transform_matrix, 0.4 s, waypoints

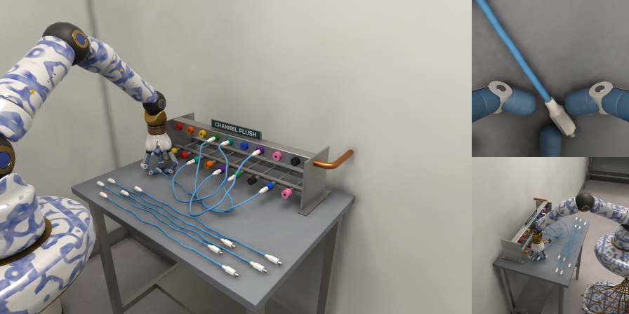R 576 194 1, 0 1 -100, -34 94 1, 28, tips 0 -22 133, 19 11 132, -19 11 133. Base. Camera -45 -648 511, 71 58 -41, 63 -78 0
matrix: -0.941 -0.339 -0.002 0.576 -0.339 0.941 0.007 0.194 0.000 0.007 -1.000 0.001; gripper: 0.028; thumb: 0.000 -0.022 0.133; index: 0.019 0.011 0.132; middle: -0.019 0.011 0.133
base: 0.000 0.000 0.000

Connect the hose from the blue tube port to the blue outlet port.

matrix: -0.940 -0.342 -0.001 0.576 -0.342 0.940 0.007 0.194 -0.002 0.007 -1.000 -0.002; gripper: 0.020; thumb: 0.000 -0.017 0.132; index: 0.015 0.009 0.132; middle: -0.015 0.008 0.132
